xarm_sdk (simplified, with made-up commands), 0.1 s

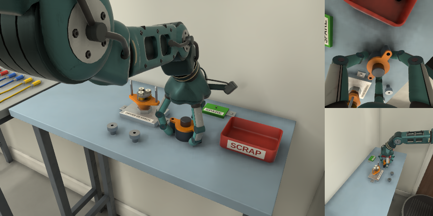R 477 96 16, -1 0 -100, -100 -6 1, 58, tips 0 -37 152, 32 19 152, -32 19 152. Base. Camera 54 -204 393, 64 56 -52, 66 -76 -1
arm.set_servo_cartesian([476.7, 96.1, 16.0, 179.7, 0.1, -86.7])
arm.set_gripper_position(332)
arm.move_thumb(0.0, -37.2, 152.1)
arm.move_index(32.1, 18.6, 152.1)
arm.move_middle(-32.1, 18.5, 152.3)
base.move(0.0, 0.0, 0.0)

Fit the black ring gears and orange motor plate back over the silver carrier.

arm.set_servo_cartesian([476.7, 96.3, 16.6, 179.8, 0.2, -86.7])
arm.set_gripper_position(323)
arm.move_thumb(0.0, -35.2, 152.1)
arm.move_index(30.3, 17.4, 152.1)
arm.move_middle(-30.2, 17.4, 152.2)
base.move(-0.1, 0.0, 0.0)
